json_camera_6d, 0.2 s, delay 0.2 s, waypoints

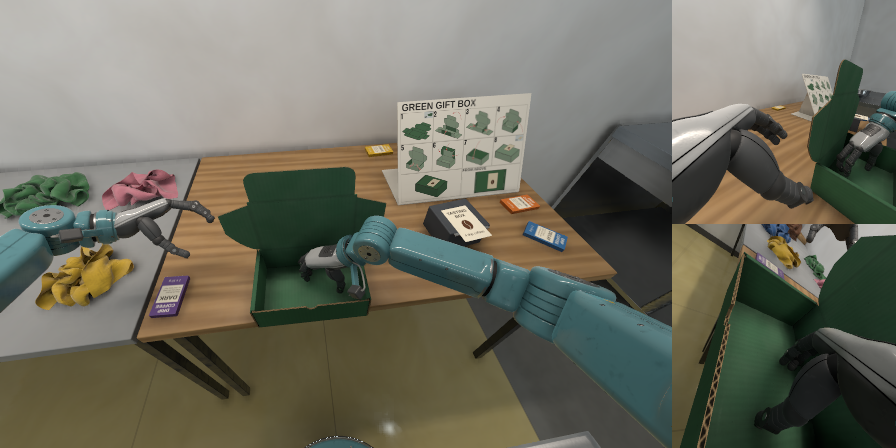R -33 139 641, -2 68 73, -91 -32 28, 71, tips 15 1 124, 21 86 126, 4 88 125. L -299 22 566, 79 52 34, -34 82 -46, 75, tips 15 -2 125, 21 -92 126, 5 -92 125. Base. Head -8 47. Camera 1360, 0 -68 -73
{"right": {"position": [-0.033, 0.139, 0.641], "rotation": [-0.422, 0.656, -0.626, -0.907, -0.318, 0.277], "gripper": 0.071, "thumb": [0.015, 0.001, 0.124], "index": [0.021, 0.086, 0.126], "middle": [0.004, 0.088, 0.125]}, "left": {"position": [-0.299, 0.022, 0.566], "rotation": [0.516, -0.242, -0.822, -0.341, 0.822, -0.456], "gripper": 0.075, "thumb": [0.015, -0.002, 0.125], "index": [0.021, -0.092, 0.126], "middle": [0.005, -0.092, 0.125]}, "base": [0.000, 0.000, 0.000], "head": [-0.148, 0.820]}

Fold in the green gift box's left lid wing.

{"right": {"position": [-0.031, 0.150, 0.650], "rotation": [-0.417, 0.660, -0.625, -0.909, -0.312, 0.277], "gripper": 0.068, "thumb": [0.015, 0.006, 0.124], "index": [0.021, 0.088, 0.126], "middle": [0.004, 0.088, 0.125]}, "left": {"position": [-0.283, -0.026, 0.605], "rotation": [0.299, -0.350, -0.888, 0.074, 0.936, -0.344], "gripper": 0.075, "thumb": [0.015, -0.001, 0.125], "index": [0.021, -0.092, 0.125], "middle": [0.004, -0.092, 0.125]}, "base": [0.000, 0.000, 0.000], "head": [-0.147, 0.820]}
